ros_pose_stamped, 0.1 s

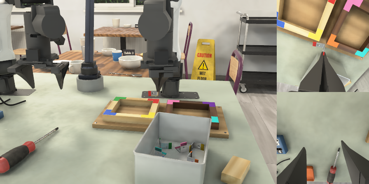R 268 -51 901, 4 -4 -100, -8 100 -4, 75. L 321 257 917, -4 1 -100, -7 100 1, 1. Camera 966 257 1133, -94 -7 -34, -7 100 -1
right_pose: {position: {x: 0.2677, y: -0.0509, z: 0.9006}, orientation: {x: -0.040, y: 0.999, z: -0.020, w: 0.017}}
right_gripper: {position: 0.0750}
left_pose: {position: {x: 0.3214, y: 0.2574, z: 0.9168}, orientation: {x: 0.038, y: -0.999, z: -0.006, w: 0.018}}
left_gripper: {position: 0.0007}

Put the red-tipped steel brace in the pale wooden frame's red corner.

right_pose: {position: {x: 0.2677, y: -0.0509, z: 0.9006}, orientation: {x: -0.039, y: 0.999, z: -0.019, w: 0.018}}
left_pose: {position: {x: 0.2844, y: 0.2416, z: 0.9069}, orientation: {x: -0.008, y: -0.994, z: -0.006, w: 0.104}}
left_gripper: {position: 0.0000}
